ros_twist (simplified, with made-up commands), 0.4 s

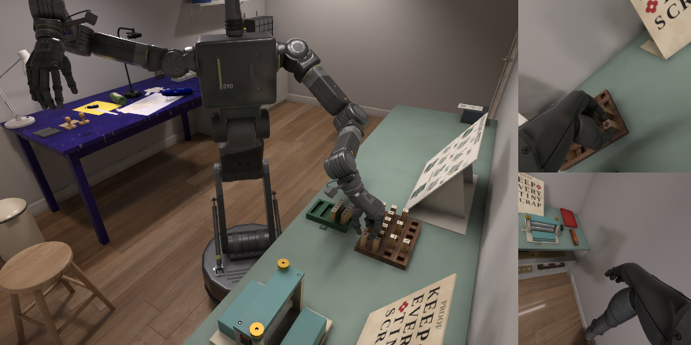R 395 -463 479, 0 0 -100, 100 0 0, 96, tips 15 -12 123, 21 106 124, 4 106 125, -13 107 122, -28 104 102. L 581 310 66, 0 0 -100, -67 -74 0, 9, tips 15 -30 124, 15 -64 126, 6 -44 74, -10 -40 66, -21 -39 60. Base. Camera 1251 -73 722, -85 10 -52, 13 99 -3

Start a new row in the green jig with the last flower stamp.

right_twist: {linear: {x: 0.000, y: 0.000, z: 0.000}, angular: {x: 0.00, y: 0.00, z: 0.00}}
right_gripper: {position: 0.096}
right_thumb: {thumb_x: 0.000, thumb_y: 0.000, thumb_z: 0.000}
right_index: {index_x: 0.000, index_y: 0.000, index_z: 0.000}
right_middle: {middle_x: 0.000, middle_y: 0.000, middle_z: 0.000}
right_ring: {ring_x: 0.000, ring_y: 0.000, ring_z: 0.000}
right_little: {little_x: 0.000, little_y: 0.000, little_z: 0.000}
left_twist: {linear: {x: 0.000, y: 0.000, z: -0.014}, angular: {x: 0.00, y: 0.00, z: 0.00}}
left_gripper: {position: 0.002}
left_thumb: {thumb_x: -0.001, thumb_y: -0.009, thumb_z: 0.000}
left_index: {index_x: 0.001, index_y: 0.014, index_z: 0.000}
left_middle: {middle_x: 0.000, middle_y: 0.000, middle_z: 0.000}
left_ring: {ring_x: 0.000, ring_y: 0.000, ring_z: 0.000}
left_little: {little_x: 0.000, little_y: 0.000, little_z: 0.000}
cmd_vel: {linear: {x: 0.000, y: 0.000}, angular: {z: 0.000}}
